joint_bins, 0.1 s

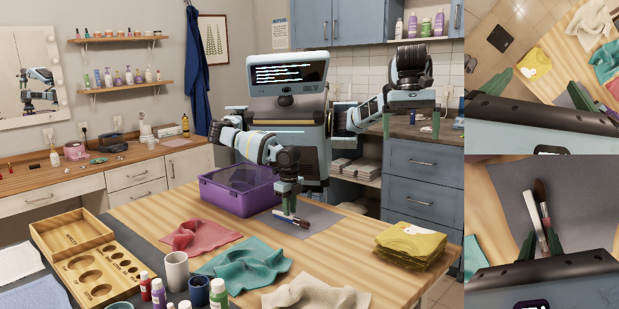R joints 128 -3 -105 76 -78 78 17, 495 82 46, -1 -1 -100, -87 50 0, 24. L joints 153 38 -99 43 96 -103 9, 633 449 365, 25 3 -97, 10 -100 0, 110. Torso joints 366. Base. Camera 1699 342 619, -90 -35 -27, -34 94 -7

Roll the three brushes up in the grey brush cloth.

132 130 131 130 131 131 128 61 128 128 128 128 128 128 128 255 128 128 128 128
